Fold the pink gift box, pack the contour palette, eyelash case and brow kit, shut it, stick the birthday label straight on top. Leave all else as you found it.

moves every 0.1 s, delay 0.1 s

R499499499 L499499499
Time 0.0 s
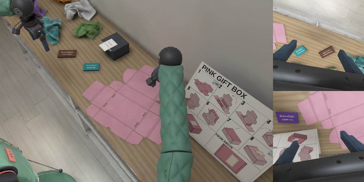C555 R529700386500600500428500569110e516664261 L377695458500600500428500569110e253660477

R499497499 L499497499
R499494499e501497507 L499494499e505495502
R499489499e501491507 L499489499e505490502
R499484499e501486507 L499484499e505484502
R499480499e501482507 L499480498e505481502
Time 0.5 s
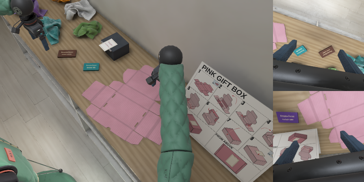C555 R529698386500600500428500569110e516662261 L377693459500600500428500569110e253658477

R500476499e501480507 L500476498e506478502
R500473499e501479507 L500473499e506477502
R499474499e501479507 L499473500e506477502
R499475499e501478507 L499474499e505477502
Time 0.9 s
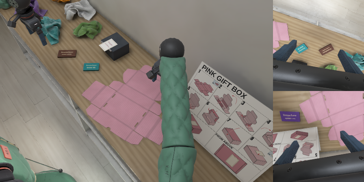C555 R529688386500600500428500569110e516653261 L377683458500600500428500569110e253650477

R499477499e501479507 L499477499e505478502
R499476499e501479507 L499477499e505478502
R499477499e501480507 L499478499e505479502
R499478499e501480507 L499478499e506479502
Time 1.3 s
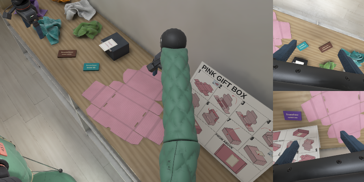C555 R529679386500600500428500569110e516643262 L376673459500600500428500569110e253640477

R499477499e501480507 L500477499e506478502
R499478499e501481507 L499478498e506479502
R499478499e501481507 L499478498e506479502
R499480499e501482507 L499479499e505480502
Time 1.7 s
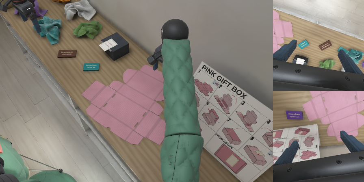C555 R529669386500600500428500569110e516635262 L377664459500600500428500569110e253631476

R499480499e501482507 L499480499e506480502
R499480499e501482507 L499480499e506481503
R499478499e501481507 L499478499e506479503
R500477498e501480507 L500477499e506478502
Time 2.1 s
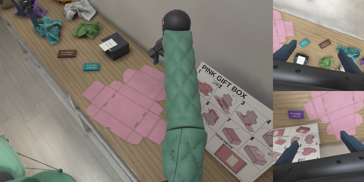C555 R529661386500600500428500569110e516626261 L376656459500600500428500569110e253623477

R499478498e501481507 L500479498e506479502
R499479499e501482508 L499480498e506480502
R499479499e501481508 L499479499e505480502
R499479499e501481508 L499479499e506480502
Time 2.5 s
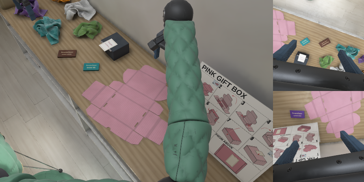C555 R529653386500600500428500569110e516618261 L377648458500600500428500569110e253614476

R499479499e501482507 L499479499e506480503
R499478499e502481508 L499478499e506479503
R499477499e501479508 L499477499e506477502
R499479499e501480508 L499479498e506479502
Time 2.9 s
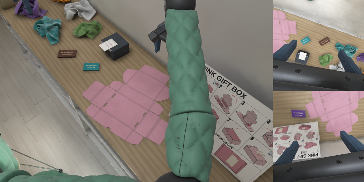C555 R529644386500600500428500569110e516609261 L377639459500600500428500569110e253606477

R499481499e501481507 L499481498e506480503
R499486498e502484507 L499485499e506483503
R500491498e502491507 L499491499e506489503
R500496499
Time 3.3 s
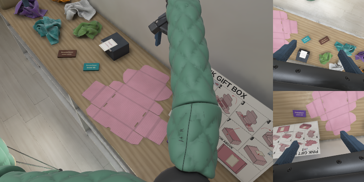C555 R529637386500600500428500569110e516601261 L377632458500600500428500569110e253598477

hold
hold
hold
hold
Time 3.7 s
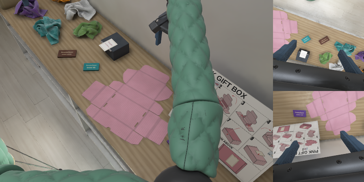C555 R529636387500600500428500569110e516600261 L377631459500600500428500569110e253597477

B499499500
B497491503
B493479507
B488467511
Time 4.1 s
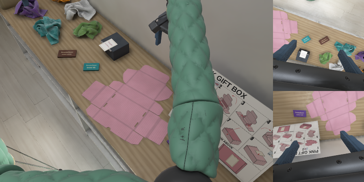C555 R529636386500600500428500569110e517600260 L376632458500600500428500569110e253597475

B484458512
B482451514
B481447516
B482450515
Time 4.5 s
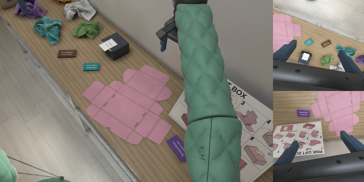C555 R534636376500600500425500566110e526601249 L379631443500600500425500566110e256596457

B484455513
L497501506 B487464511
B491477507
B496489503
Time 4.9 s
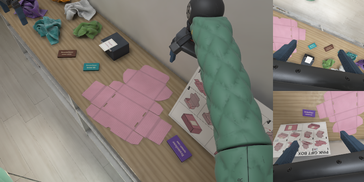C555 R541636366500600500423500563110e537600242 L383631426500600500423500563110e258597436

hold
hold
hold
hold
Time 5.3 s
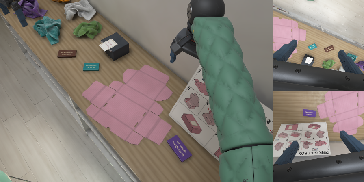C555 R541636366500600500422500563110e539600241 L383631426500600500422500563110e258598433

hold
R483509507 L500498497
R465521520500499500500
R457530526e500502533
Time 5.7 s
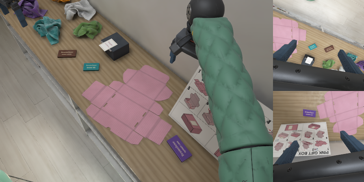C555 R539638367500600500422500563110e539600241 L383631424500600500422500563110e259597433

R460533524500499500500
R464539520
R470543515501499500500
R476548511501498500500e503516524
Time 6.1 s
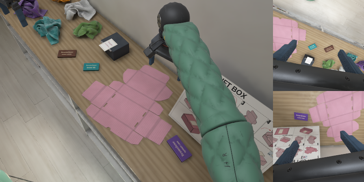C555 R523652377500600499421501562110e539602251 L383632426500600500422500563110e259597433

R483551507e503517521
R490552504e504522518
R494555502500499501500e504524517
R498555501e504525514
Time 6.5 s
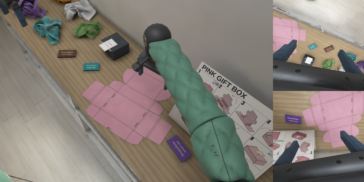C555 R515674381500600500420500561110e541609257 L383631425500600500422500563110e259597433

R499555499501499500500e504526512
R499557498501499500500e504527512
R500554498e503526513 L500498497
R500555498500499500500e502527516
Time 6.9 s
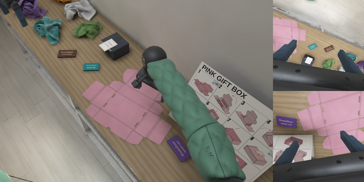C555 R514698382500600500419500559110e542618260 L383631425500600500422500563110e258597433

R500555498500498500500e502529514
R500551498e501526514
R500547498e500524515
R500531499
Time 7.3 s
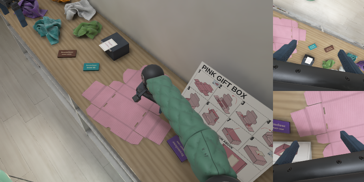C555 R514721382500600500418500558110e543629264 L383631425500600500422500563110e259597433

R500515499
R500503499
R499499498
hold
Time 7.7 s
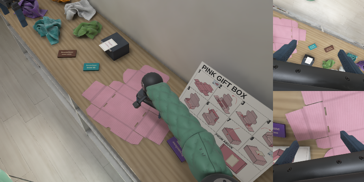C555 R514730382500600500418500558110e544633266 L383631425500600500422500563110e258597433

hold
hold
hold
R500498498
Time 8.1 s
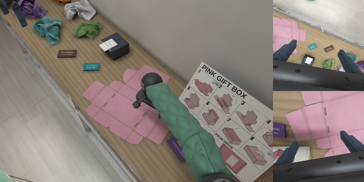C555 R514730382500600500418500558110e544633265 L383631425500600500422500563110e259597433

R500497498
hold
R500498498
hold
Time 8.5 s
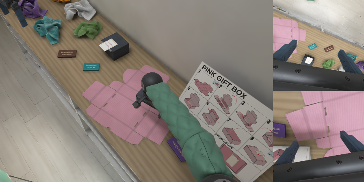C555 R514730382500600500418500558110e544633265 L383631425500600500422500563110e258597433

hold
hold
L501499500
L504500502501502499500
L507501504503503498500
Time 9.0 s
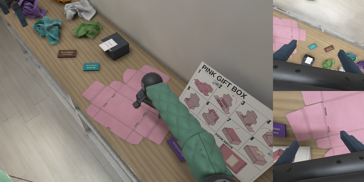C555 R514730382500600500418500558110e544633265 L383631426500600500422500563110e259597433

L509503506504504497500
L512504508504506496500
L514505511505508495500
L517506514507509494500e510501505
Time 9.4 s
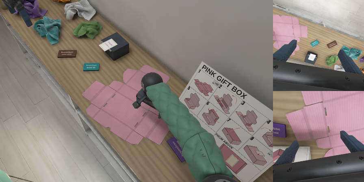C555 R514730382500600500418500558110e544633265 L388633429505600505427500569110e260598434

L520507517509511494500e511501506
L523506519510512494500e513502507
L525507521511514493500e514505508
L526506522513515493500e513506508
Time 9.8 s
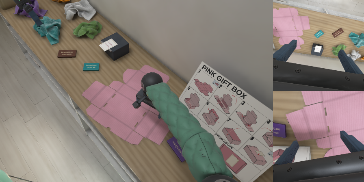C555 R514730382500600500418500558110e544633265 L397637437515598516439497580110e262599435

L528506523515517493500e514505508
L530505524516519494500
L533504525518520494500
L535503526521522494500
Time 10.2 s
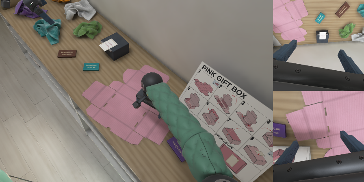C555 R514730382500600500418500558110e544633265 L409640448530591530461483591110e266601438

L535503524523523495500
L536501523524525497500
L537500520526526498500
L538499518529527498500
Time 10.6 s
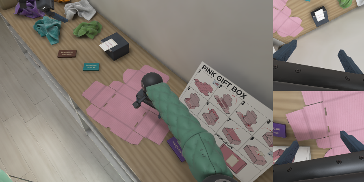C555 R514730382500600500418500558110e544633265 L424642459547577544491455589110e271605441

L538498514531528499500
L538498511533529501500e519516511
L539499506535529502500e520517511
L538500500537529502500e520519511
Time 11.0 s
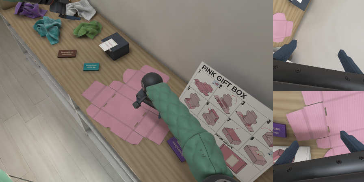C555 R514730382500600500418500558110e544632265 L440642465567555550522421557110e276609444

L537501493539530503500e520519510
L535503488541530504500e520520510
L533506482543530504500e521519509
L532507476543529503500e522519509
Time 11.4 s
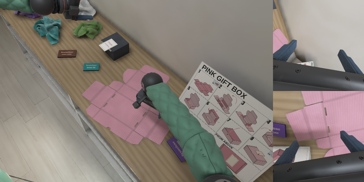C555 R514730382500600500418500558110e544633265 L455643463585533542539408493110e282616447

L530509471543529503500e522521509
L528511466544529502500
L526512463542529500500
L525513458541530499500
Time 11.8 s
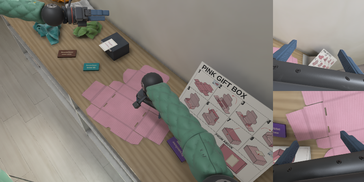C555 R514730382500600500418500558110e544632265 L468648450597516518525436427110e288623450

L522515457539529499500
L520518455539530499500
L516522457538530500500
L512528459536530501500
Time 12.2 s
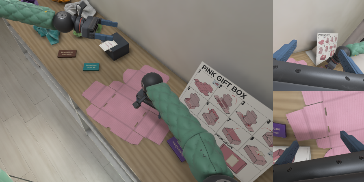C555 R514730382500600500418500558110e544632265 L477656433598514484486487402110e297628452

L507532465533528501500e530520505
L504537469533528502500e532521504
L500541476532527503500e532519503
L497544481532527504500e531518503
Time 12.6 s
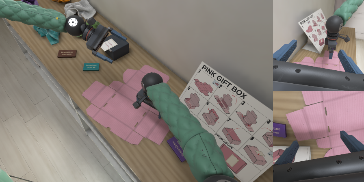C555 R514730382500600500418500558110e544632265 L480671419585531457448532421110e307632454

Re499500508 L495545487530525505500e530518502
L492546494528523506500e528519501
L491548499528523507500e530519500
Re499505507 L490540505527522507500e528515500
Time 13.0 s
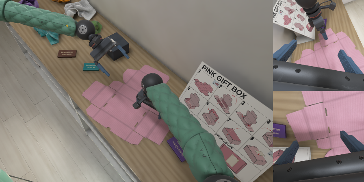C555 R514730381500600500418500558110e544632265 L478691415564558449423553464110e317638455

L489540509525521508500e527517500
L489535513523519508500e526514499
Re499506508 L489534516522517509500e526514498
Re499507508 L489531518520516509500e524515498
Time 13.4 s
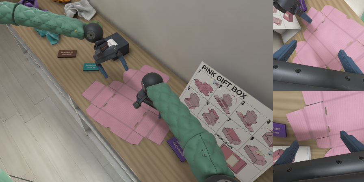C555 R514730382500600500418500558110e544632265 L474708420541581458413549508110e325642454

Re499504508 L490525519518514508500e523513498
L490522518517513508500e523514497
L491517519516511508500e522513497
L492515518514510508500e520512497
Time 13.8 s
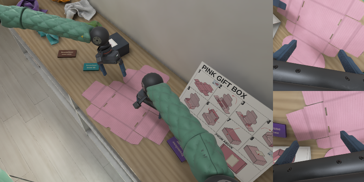C555 R514730382500600500418500558110e544632265 L471718428524594474413532536110e331647454

L492514515512509508500e519513497
L493509515511508507500e518510497
L494506513509506506500e516509497
L495505511508505505500e515509497
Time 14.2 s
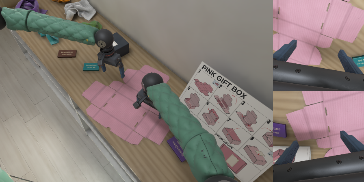C555 R514730382500600500418500558110e544633265 L468724435511599488416516551110e336650453

L495504509506504504500e511506498
Re499503508 L496503507505503503500e511507498
L497501505503502502500
L498498502
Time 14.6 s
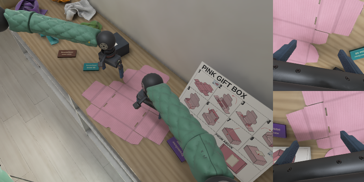C555 R514730381500600500418499558110e544633264 L467726438505600496418506557110e339651453

hold
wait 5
L498498500
L497497499
hold
